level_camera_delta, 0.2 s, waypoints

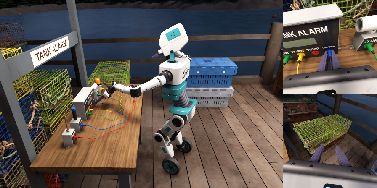R 143 643 2394, -57 58 59, 72 0 69, 50. L -458 859 1649, -78 62 4, 5 0 100, 15. Base. Camera 912, -2 43 90, 100 4 0

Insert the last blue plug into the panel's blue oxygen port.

R501500500 L502499500500500500539 B500500500
